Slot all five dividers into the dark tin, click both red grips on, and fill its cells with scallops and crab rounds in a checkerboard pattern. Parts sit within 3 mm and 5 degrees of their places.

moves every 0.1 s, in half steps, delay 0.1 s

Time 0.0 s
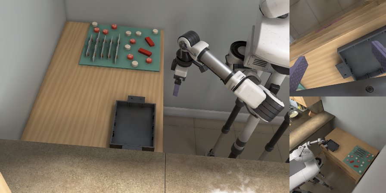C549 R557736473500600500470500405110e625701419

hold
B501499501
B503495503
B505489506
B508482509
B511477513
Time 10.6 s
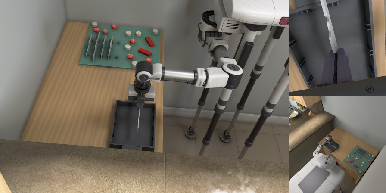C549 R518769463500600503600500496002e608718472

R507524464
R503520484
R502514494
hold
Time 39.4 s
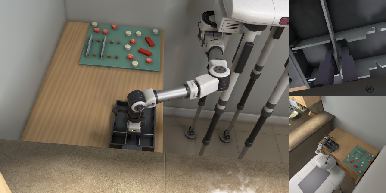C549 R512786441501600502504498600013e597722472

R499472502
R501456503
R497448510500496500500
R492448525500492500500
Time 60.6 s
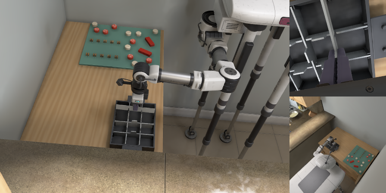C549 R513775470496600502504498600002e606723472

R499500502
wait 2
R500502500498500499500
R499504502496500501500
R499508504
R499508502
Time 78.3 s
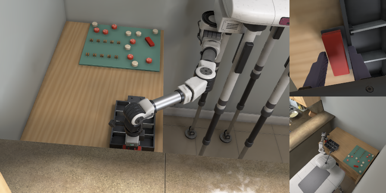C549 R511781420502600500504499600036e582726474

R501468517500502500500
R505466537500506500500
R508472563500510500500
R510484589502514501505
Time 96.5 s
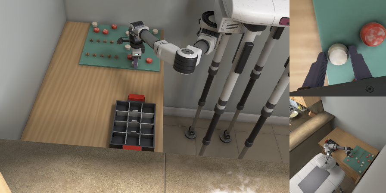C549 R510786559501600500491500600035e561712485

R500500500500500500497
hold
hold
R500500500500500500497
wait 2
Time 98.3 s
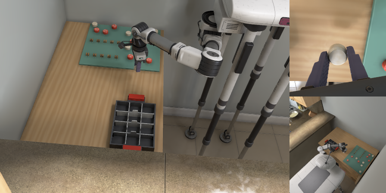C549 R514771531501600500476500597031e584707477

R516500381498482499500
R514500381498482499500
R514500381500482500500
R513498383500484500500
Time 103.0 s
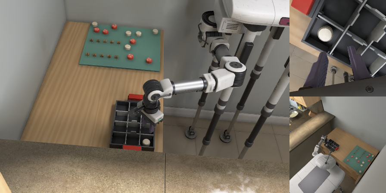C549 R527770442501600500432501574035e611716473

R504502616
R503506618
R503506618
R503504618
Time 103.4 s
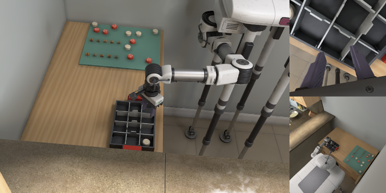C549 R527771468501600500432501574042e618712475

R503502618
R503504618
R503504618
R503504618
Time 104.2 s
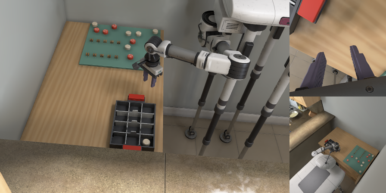C549 R529772512501600499432501574042e612707475

R504502616
R504502616e425488506
R504502616e411514502
R502504614e401516507
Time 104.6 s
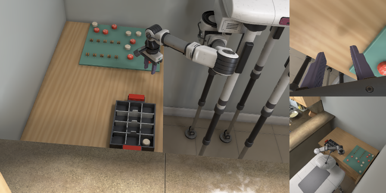C549 R529772536500600499432501574042e599703476

R502504614e393500519
R504506610
R504514595e404494531
R502522574e416526522
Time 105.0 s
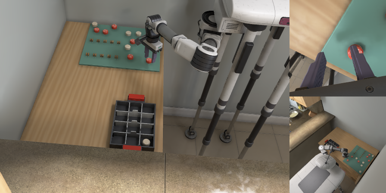C549 R530773558500600499433501574042e578704480

R500530546e438542512
R501532525
R501526509
R501516503
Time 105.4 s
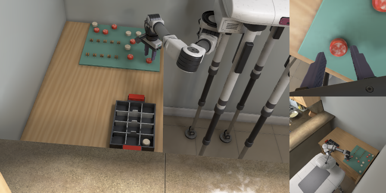C549 R530780567500600499432500574042e564709484

hold
hold
hold
R498502499
R498506499
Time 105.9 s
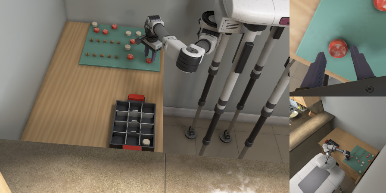C549 R530781567500600500432500574042e564709484

R498510499
R498510499
R498510499
R500510500
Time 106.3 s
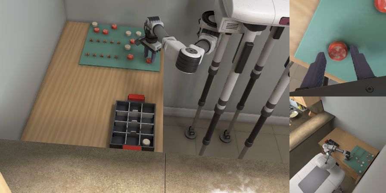C549 R530783567500600500432500574042e564710484

R500510500
R500508500
R500508500
R500510500
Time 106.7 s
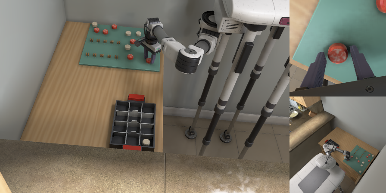C549 R529784567500600500432500574042e563711484

R500508500
R500504500
hold
R500500500500498500497
R500500500500498500496
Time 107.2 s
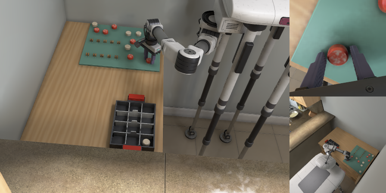C549 R530786567500600500432500574042e563711484

hold
hold
R500500500500502500497
hold
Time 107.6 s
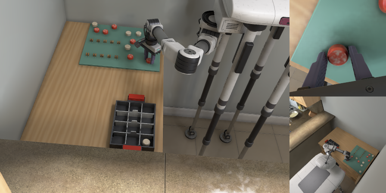C549 R530786567500600500432500573035e563711484

R500500500500500500497
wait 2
R500500500500500500497
hold
R500500500500500500496
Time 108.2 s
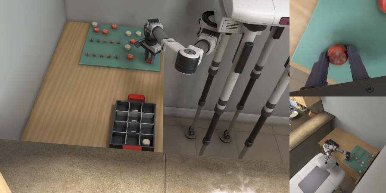C549 R530786567500600500432500573031e563711484

R500500500500500500509
R500500500500500500509
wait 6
R500492500
R500480500
R500462500
R499448496
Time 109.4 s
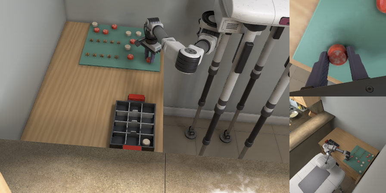C549 R530783567500600500432500573031e563711484

R498444480
R495450463
R489466434
R486482412
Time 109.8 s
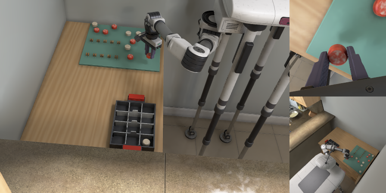C549 R529772562500600500432500573031e569707482

R485494395e591528463
R484498388e589532469
R484498384
R482498383
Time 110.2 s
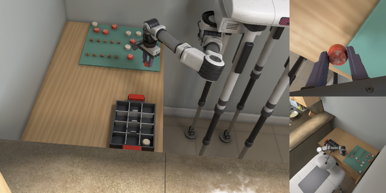C549 R526771541501600500432500573031e587711476

R484500384
R484500384
R482500381
R482498383
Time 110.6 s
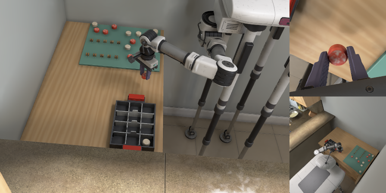C549 R523771517501600501432500573031e601715473

R482500383
R484500384
R484498382e511516497
R484498382
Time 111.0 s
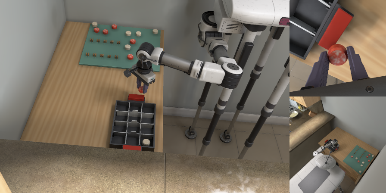C549 R520771494501600501432500573031e607718472

R482498383
R482500383
R482498383
R482498381
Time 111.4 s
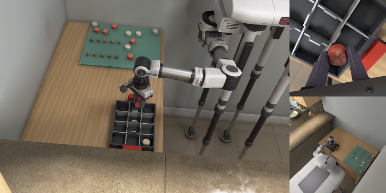C549 R516771470502600502432500573031e606720472

R482496381497500501500
R482498383
R484502390
R484506403
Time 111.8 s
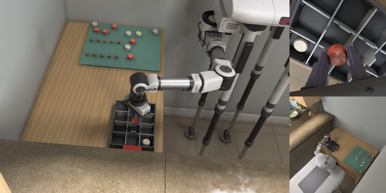C549 R513771447501600502432500573031e600721472

R488514425
R490518451
R494518477
R496512492
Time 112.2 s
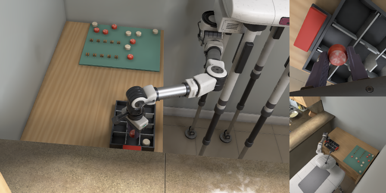C549 R511774433501600502432500573031e592722472

hold
hold
hold
R499512502
R501524504
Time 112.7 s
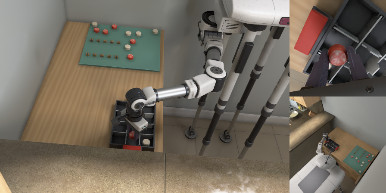C549 R511775433501600501432500573031e592723472

R501538503
R502542501
R500542500
R499534502
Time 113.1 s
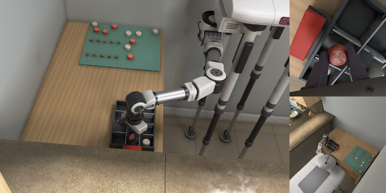C549 R511781433501600501432500573031e593726472

R499524502
R500518500
R500512500
R500506500500500500510
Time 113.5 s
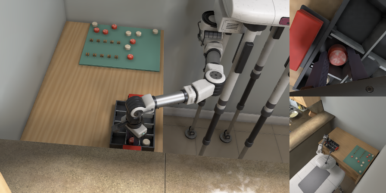C549 R511787433501600501432500573031e593729472

R500502500500500500503
hold
hold
R500498500500500500497
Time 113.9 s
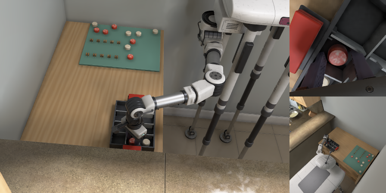C549 R511788433501600501432500573041e593730472

hold
hold
hold
R500500500500500500497
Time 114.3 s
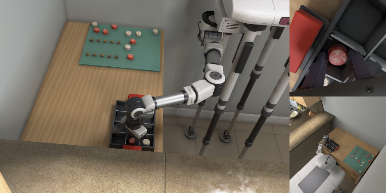C549 R511788433501600501432500573038e593729472

hold
hold
R500492500
R500480500
R500462500
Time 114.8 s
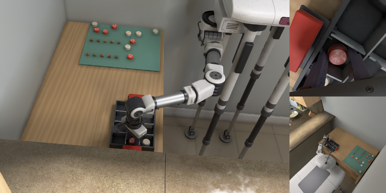C549 R511787433501600501432500573035e593729472

R499448502
R500438508
R498436520
R497452545
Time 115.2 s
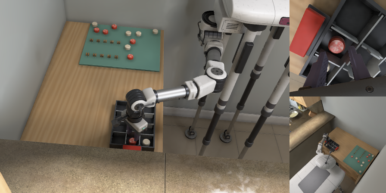C549 R511776434501600501432500573035e593724472

R495470570500500500507
R494488594e528498498
R492496608
R490504618
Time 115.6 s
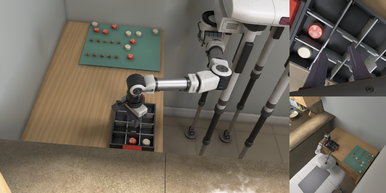C549 R510770449501600501432500573036e597721472

R490504618
R492504619
R490502618
R490504620
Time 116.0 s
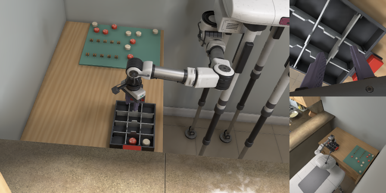C549 R508771476501600500432501573042e598720472

R490504618
R492504619
R492502619
R490502618
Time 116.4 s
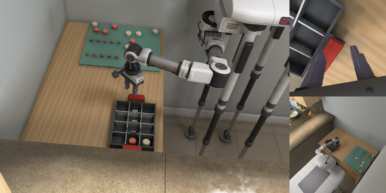C549 R507771496501600499432501573042e595718473

R491502617e449496509
R491504617e442500511
R493504617
R491502617
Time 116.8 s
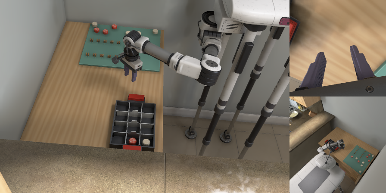C549 R505772523501600499432501573042e581717475

R491502617502502501500
R491504617
R492504615
R491502617
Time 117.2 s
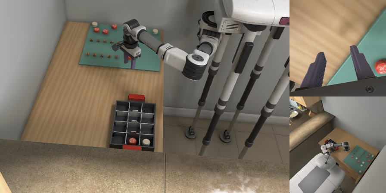C549 R503773544500600499433501574042e570715480

R491502617
R491502617
R491502617e413498565
R492502615
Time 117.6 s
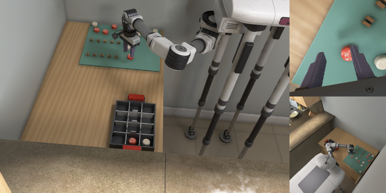C549 R501773567500600499433501574042e553712490

R490506612500500500500
R491512596
R495522578
R495530549
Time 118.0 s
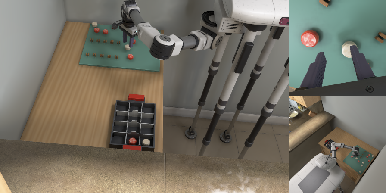C549 R500775588500600499433501574042e537711504

R498532527
R498526508
R499516502
R500508500
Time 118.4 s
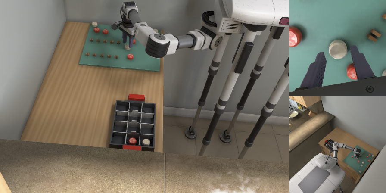C549 R499780593500600499433501574042e533714510

hold
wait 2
R500502500
R502506501
R502510501
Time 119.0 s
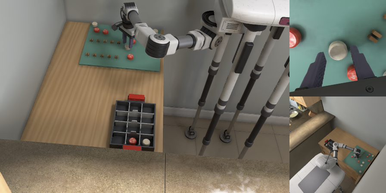C549 R499781593500600499433501574042e532714510

R502512501
R501512503
R500512500
R500510500
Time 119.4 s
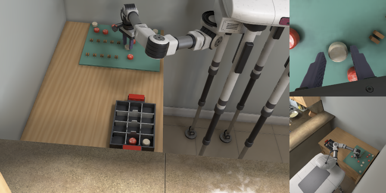C549 R499783594500600499433501574042e532715510

R501510498
R500508500
R500506500
hold
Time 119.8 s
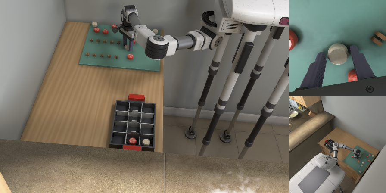C549 R500785594500600499433501574042e532716510

hold
R500500500500500500497
hold
R500500500500500500496
hold
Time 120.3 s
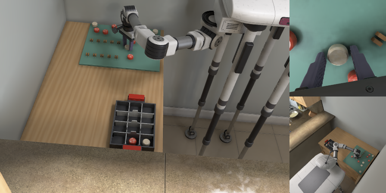C549 R500786594500600499433501574038e532716510

R500498500500500500497
hold
R500500500500500500497
hold
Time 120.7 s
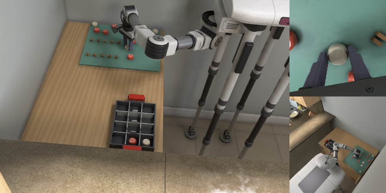C549 R500785594500600499433501574033e532716510

R500500500500500500497
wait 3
R500492500
R500480500
R498462499
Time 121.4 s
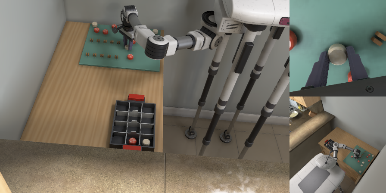C549 R500785594500600499433501574031e532716510

R499448496
R500444481
R500450460
R499468430e543496450
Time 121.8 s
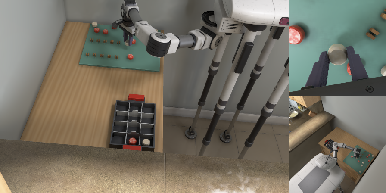C549 R499776592500600499433501574031e534711509

R499482410
R498494393
R498498386
R497500382
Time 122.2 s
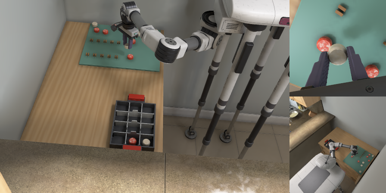C549 R499771573500600500433500574031e548711494

R499500382
R499500382
R497500382e572518455
R497500382
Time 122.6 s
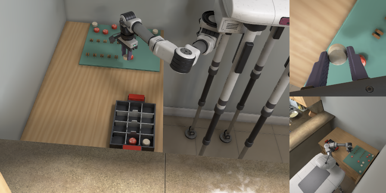C549 R499771552500600500433500574031e560713485

R496500384
R496498384
R497498382
R497498382
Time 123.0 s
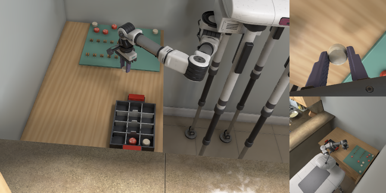C549 R498771528501600500433500574031e574716478

R497500382
R497500382
R497500382
R497498382
